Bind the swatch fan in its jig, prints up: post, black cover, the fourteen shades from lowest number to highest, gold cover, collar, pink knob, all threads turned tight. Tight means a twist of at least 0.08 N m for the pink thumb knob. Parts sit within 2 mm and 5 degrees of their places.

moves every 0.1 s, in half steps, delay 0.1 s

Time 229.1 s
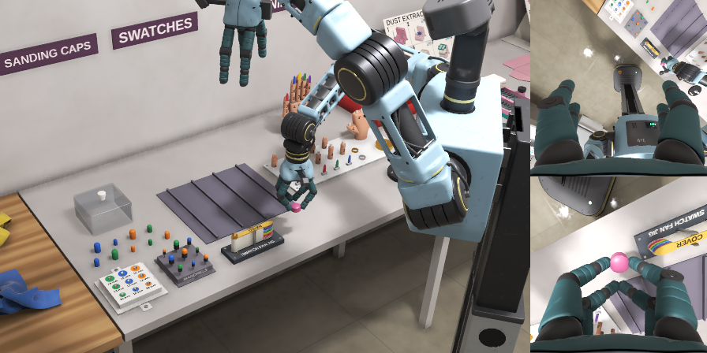C533 R523764629501600500403501477020t519483630i519519631m481506627r481494628e575681681 L493634555500600500525500597112t519566631i519434631m481434631r481566631e545617514

R371498444499486503500r500507497
R371502444499486503500
R376504446499488503500
R391510452501488502500
R406512459501490502500t500510497i500484494m500495498r500506497
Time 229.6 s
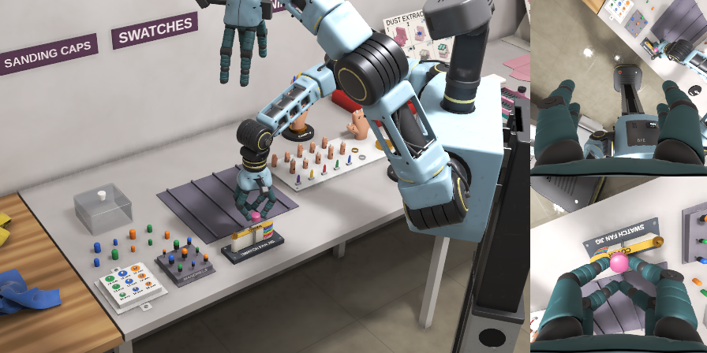C533 R499765619501600500405501469020t519483631i519519631m481506627r481494628e556684664 L493634555500600500525500597112t519566631i519434631m481434631r481566631e546617514

R430514471499492503500t500509497
R453512480500494504500i500485495
R475508491m500495498r500505498
hold
R498500501501498502500t500508497i500486495m500496498r500504498
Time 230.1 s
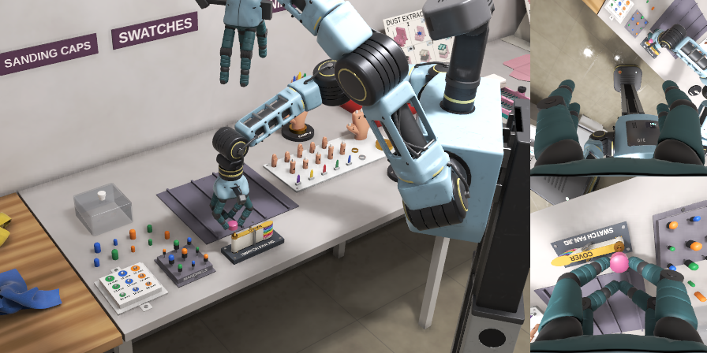C533 R485767613500600500407500464020t519483631i519519631m481507628r481494628e548688650 L493634555500600500525500597112t519566631i519434631m481434631r481566631e546617514

hold
hold
hold
Rt500509497i500485494m500495497r500505497
hold
Ri500484494m500494497r500506497
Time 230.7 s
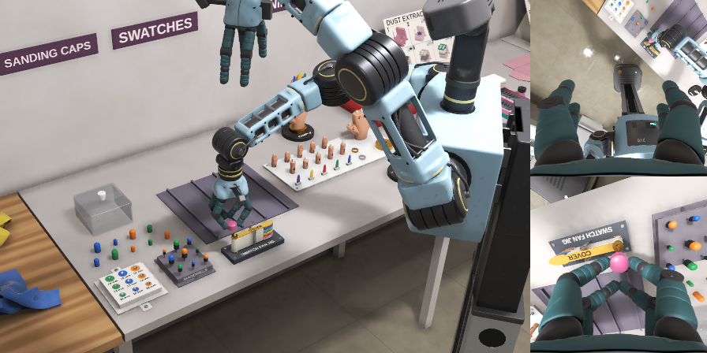C533 R484767613500600500407500463021t519483631i519519631m481507628r481494628e548688649 L493634555500600500525500597112t519566631i519434631m481434631r481566631e546617514

Rt500510497i500483494r500507497
R503500501t500511496i500482493m500493497
Rr500508496
hold
R503498501r500507497
hold
R504498498
R507496492
R512494484
R514496479
